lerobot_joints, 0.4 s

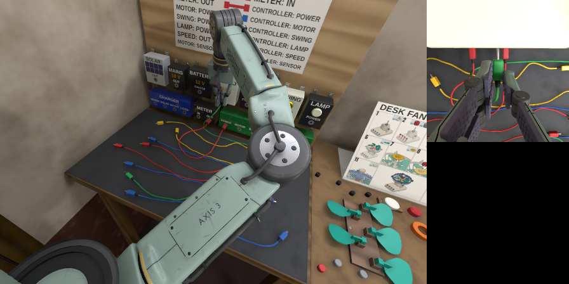R joints 39 112 -76 75 101 -99 40, 831 20 176, 22 0 -98, -1 -100 0, 12. Torso joints 580. Base. Camera 252 -149 523, 70 22 -68, 37 -93 8
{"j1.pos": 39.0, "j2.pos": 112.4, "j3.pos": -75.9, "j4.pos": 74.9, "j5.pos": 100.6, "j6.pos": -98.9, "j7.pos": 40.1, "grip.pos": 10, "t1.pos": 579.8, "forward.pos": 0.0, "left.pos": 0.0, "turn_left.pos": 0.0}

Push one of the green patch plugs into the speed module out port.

{"j1.pos": 37.0, "j2.pos": 112.1, "j3.pos": -76.7, "j4.pos": 71.4, "j5.pos": 99.6, "j6.pos": -98.9, "j7.pos": 38.3, "grip.pos": 0, "t1.pos": 579.9, "forward.pos": 0.0, "left.pos": 0.0, "turn_left.pos": 0.0}
